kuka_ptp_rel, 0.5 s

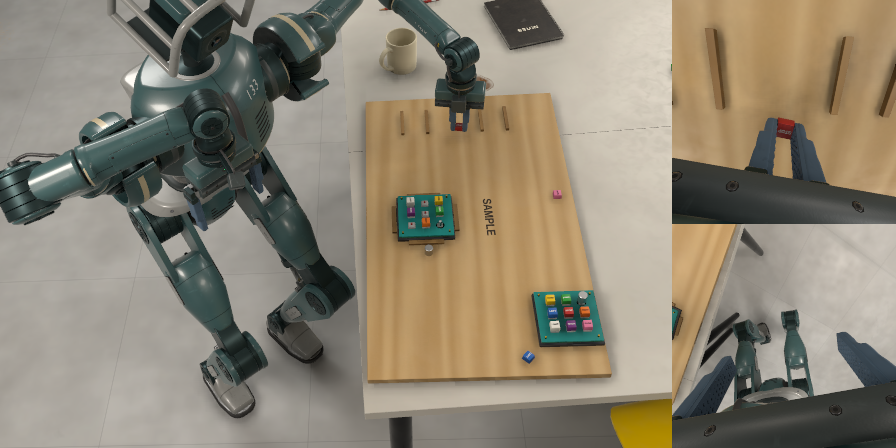R joints 141 41 -101 112 -46 98 -110, 322 -144 374, 0 0 -100, 0 -100 0, 110. L joints 90 113 -105 115 -96 76 -50, 238 528 52, 0 0 -100, 79 61 0, 16. Torso joints 312. Base. Camera 1238 -591 1450, -53 38 -76, 66 75 -8

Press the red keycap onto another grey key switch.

L: PTP_REL {A1 2.28, A2 -11.25, A3 0.46, A4 8.78, A5 -0.79, A6 3.66, A7 56.48}
L: GRIP(0.4)
